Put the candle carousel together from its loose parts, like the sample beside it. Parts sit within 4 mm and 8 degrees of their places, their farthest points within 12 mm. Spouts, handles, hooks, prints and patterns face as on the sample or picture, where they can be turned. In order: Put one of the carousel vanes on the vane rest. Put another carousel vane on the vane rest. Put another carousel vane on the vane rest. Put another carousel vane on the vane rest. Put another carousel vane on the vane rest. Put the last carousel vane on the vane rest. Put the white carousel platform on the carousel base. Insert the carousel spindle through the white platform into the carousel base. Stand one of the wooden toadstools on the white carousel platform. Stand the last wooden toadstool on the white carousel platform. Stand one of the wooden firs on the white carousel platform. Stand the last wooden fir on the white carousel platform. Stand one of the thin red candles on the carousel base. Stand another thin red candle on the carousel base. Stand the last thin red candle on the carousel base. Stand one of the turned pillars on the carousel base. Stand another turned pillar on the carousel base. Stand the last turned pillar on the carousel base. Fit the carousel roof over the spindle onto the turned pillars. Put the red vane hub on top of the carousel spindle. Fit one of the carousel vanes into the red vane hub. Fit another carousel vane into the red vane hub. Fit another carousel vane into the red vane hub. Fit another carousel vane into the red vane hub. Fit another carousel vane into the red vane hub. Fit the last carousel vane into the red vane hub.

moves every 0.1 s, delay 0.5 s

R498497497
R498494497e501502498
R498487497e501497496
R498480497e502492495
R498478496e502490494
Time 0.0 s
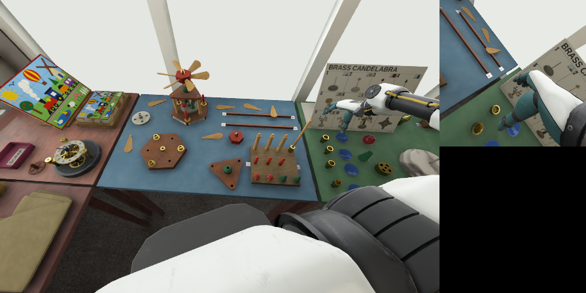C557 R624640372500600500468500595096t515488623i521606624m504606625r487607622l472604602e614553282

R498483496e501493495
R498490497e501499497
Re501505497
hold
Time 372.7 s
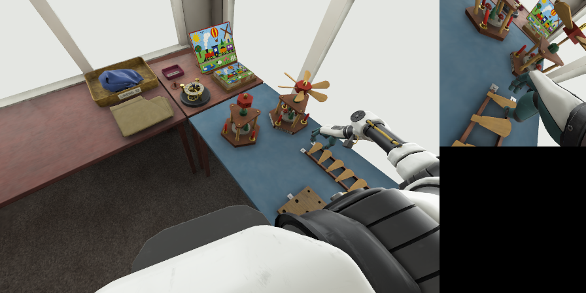C556 R617667362500600500442500581040t515520624i524574625m506574625r490540566l479539560e609583276

hold
hold
hold
R499507499
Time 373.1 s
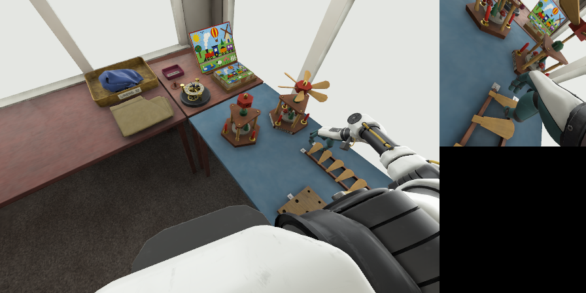C556 R616670362500600500442500581040t515520624i524574625m506574625r490540566l479539560e607587276

R499515499
R497517499
R498512499
R498506499
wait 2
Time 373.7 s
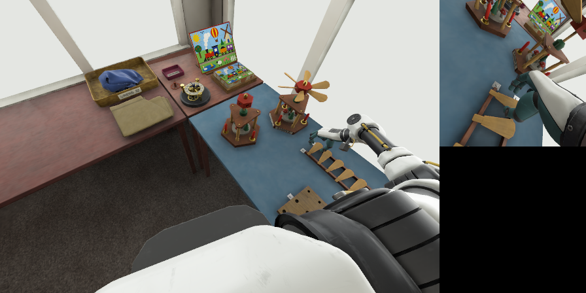C556 R617674362500600500442500581040t515520624i524574625m506574625r490540566l479539560e604590278

Rt500505500i500495500m500495500
hold
Ri500495500
Rt500503500i500495500m500495500
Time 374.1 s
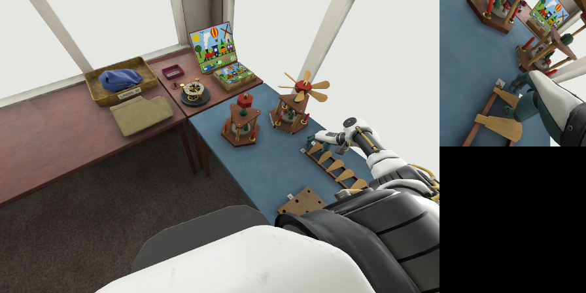C556 R616678362500600500442500581040t515520624i524574625m506574625r490540566l479539560e602594279

Rt500503500i500495500
Ri500495500m500495500
Rt500503500i500495500m500495500
Rt500498500i500495500m500501500
Ri500497500m500501500
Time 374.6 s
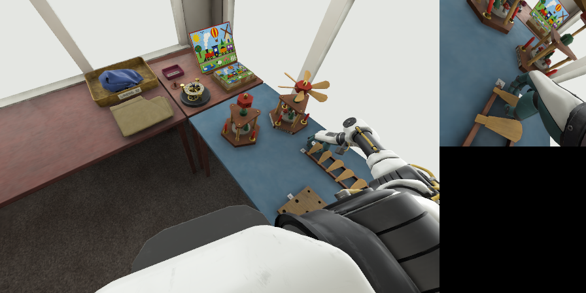C556 R616678362500600500442500581030t515524624i524569625m506570625r490540566l479539560e602594279

Rt500507499i499498499m500497499l500500499
Rt501515497i499497499m500493498r500500497l500500498
Rt502520495i499494498m500491497l501500497
R499497499t502517496r500500497
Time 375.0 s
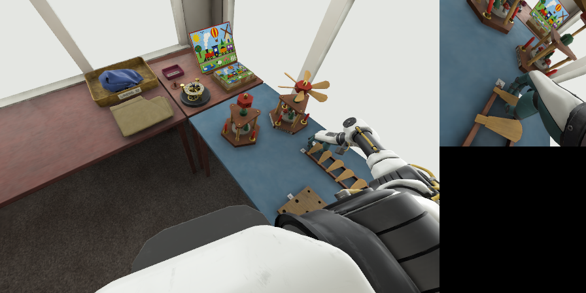C556 R616678362500600500442500581024t515526624i524563626m506565626r490540566l479539560e602594279

R499491499t501517495i499491497m499490496r500500497l501501497
R499485499r500500497
R499480499r500500497l500500498
R498478499m500491497r500500497l500500498
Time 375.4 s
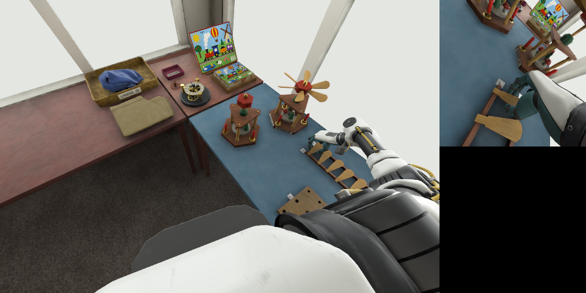C556 R616678362500600500442500581022t515527624i524562625m506565625r490540565l479539559e602594279

R498484499
hold
Rr500501498l500501498
hold
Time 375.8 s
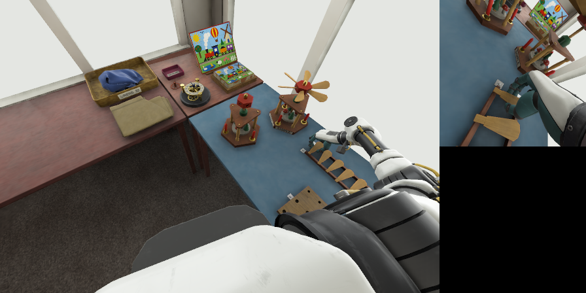C556 R617675362500600500442500581021t515528624i524562625m506564625r490540561l479540555e604591278

R496497500500499500500
R485490502501496500500r499502499l500501499
R471483505503493500500
R459480506504491500500
